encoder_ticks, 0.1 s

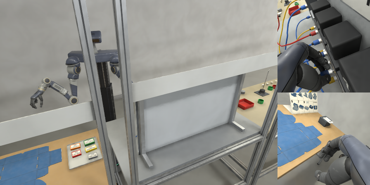R joints 24 24 31 120 15 -96 -9, 410 -453 1102, 32 8 -94, 77 -60 21, 28, tips 15 25 124, 24 68 125, 6 68 125, -10 40 66, -21 39 59. L joints 48 56 6 38 -33 -62 78, 456 764 982, 33 16 -93, 44 -90 0, 8, tips 14 -34 124, 23 -56 125, 7 -58 125, -11 -43 56, -22 -42 51. Torso joints 691. Base. Camera 1693 518 1917, -88 -6 -48, -5 100 -5
2321,2322,2403,3411,2221,951,1947,28,15,25,124,24,68,125,6,68,125,-10,40,66,-21,39,59,2597,2691,2116,2475,1674,1348,2933,8,14,-34,124,23,-56,125,7,-58,125,-11,-43,56,-22,-42,51,691,0,0,2048

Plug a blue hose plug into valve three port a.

2320,2322,2402,3410,2219,952,1948,27,15,25,125,24,68,125,6,68,125,-10,40,66,-21,39,59,2596,2699,2114,2461,1672,1357,2940,0,17,-58,115,21,-46,121,5,-45,118,-11,-43,56,-21,-41,51,691,0,0,2048
